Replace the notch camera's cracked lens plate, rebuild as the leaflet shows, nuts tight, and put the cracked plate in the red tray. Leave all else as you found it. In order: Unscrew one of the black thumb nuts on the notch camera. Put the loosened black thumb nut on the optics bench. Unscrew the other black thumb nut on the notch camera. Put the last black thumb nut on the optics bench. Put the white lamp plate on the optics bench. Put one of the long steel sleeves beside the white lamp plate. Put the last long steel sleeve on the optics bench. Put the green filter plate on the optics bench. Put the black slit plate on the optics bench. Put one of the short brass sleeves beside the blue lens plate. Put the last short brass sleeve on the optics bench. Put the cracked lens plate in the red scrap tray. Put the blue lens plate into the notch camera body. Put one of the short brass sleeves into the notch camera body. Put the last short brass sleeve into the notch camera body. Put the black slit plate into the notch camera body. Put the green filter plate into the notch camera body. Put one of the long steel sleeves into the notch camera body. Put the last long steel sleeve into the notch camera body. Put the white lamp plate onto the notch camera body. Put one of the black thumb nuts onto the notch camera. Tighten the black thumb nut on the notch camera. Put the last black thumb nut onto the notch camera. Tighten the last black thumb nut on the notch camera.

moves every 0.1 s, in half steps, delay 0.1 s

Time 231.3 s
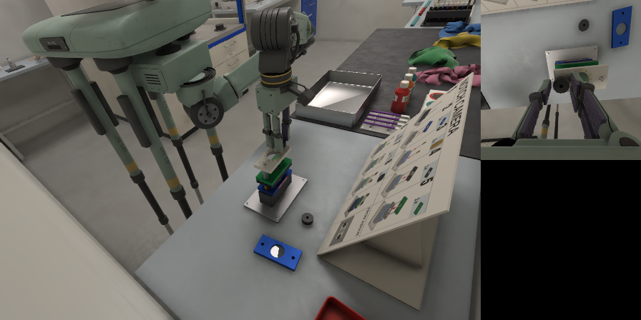C539 R506590373500600500417500444035e530557455

R500500500500622500500e501500498
R498500499500622500500e500500500
R500502500500624500500e498498504
R500500500500622500500e499498502
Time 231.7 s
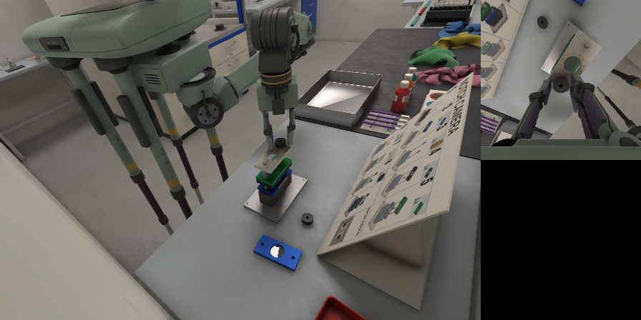C539 R506590373500600500402500520035e530557455

R500500500500622500500e500500500
R500500500500620500500e497496503
R500500500500622500500e497494503
R500500500500622500500e500498500
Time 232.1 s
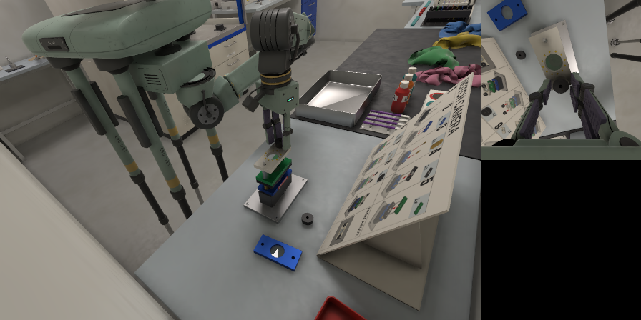C539 R506590373500600500454500589035e530556456

R500500500500622500500e503504499
R500500500500622500500e501502498
R500500500500624500500e501502498
R500500500500622500500e500500500
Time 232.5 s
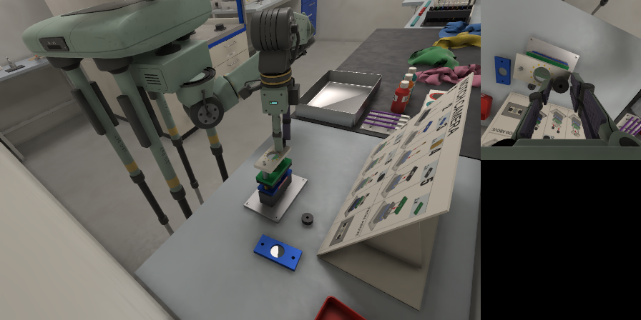C539 R506590373500600500540500592035e530557456

R500500500500624500500e500500500
R500500500500602500488e504506495
R500500500500556500500
hold
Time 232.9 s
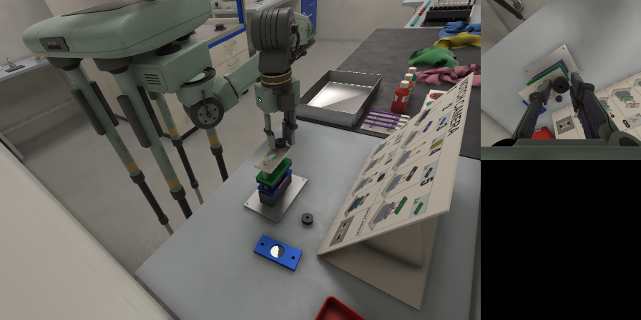C539 R506590373500600500596500529033e530557455

R500500500500502500500
hold
R500500500500500500494
R500500500500480500500
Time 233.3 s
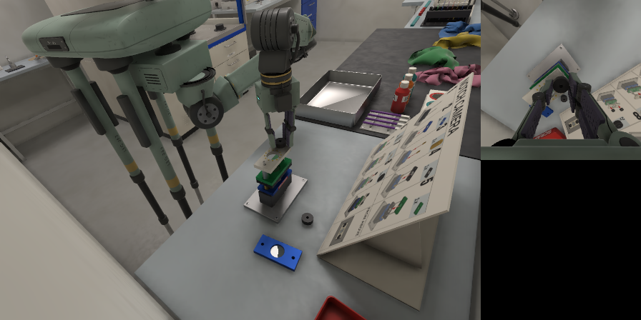C539 R506590373500600500598500522027e531558455

R500500500500436500500e474456522
R500500500500396500500
R500500500500378500500e457438526
R500500500500380500500e473464513
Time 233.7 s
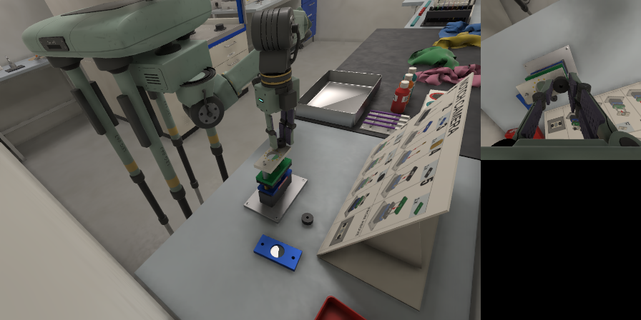C539 R506590373500600500580501560027e526550458

R500500500500380500500e496494500
R500500500502378501500e503502497
R500500500502380501500e501498498
R500500500500378500500e497496501
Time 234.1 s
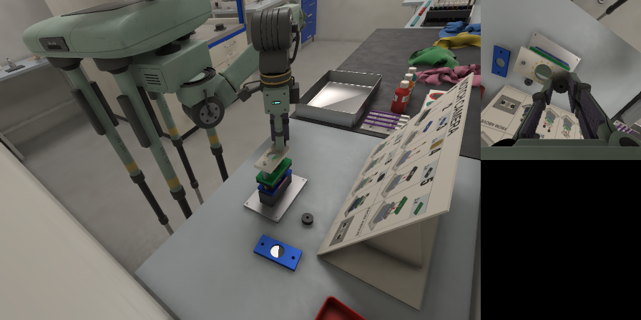C539 R506590373500600500503500600026e523546460

R500500500500380500500e497496501
R499500502500378500500e500500500
R499500502500378500500e503504499
R499500502500378500500e503504499
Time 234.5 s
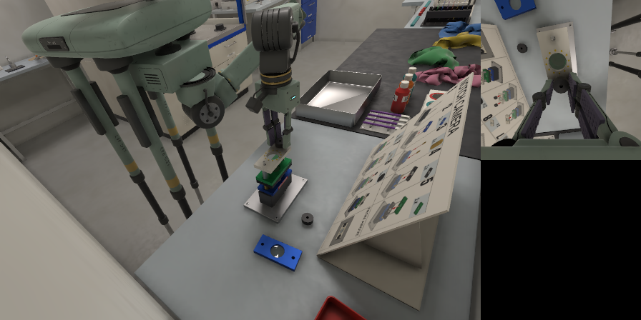C539 R506590373500600500424500565026e523546460

R500500500500376500500e501502498
R500500500500378500500e498498499
R500500500500380500500e497496501
R500500500500378500500e503504499
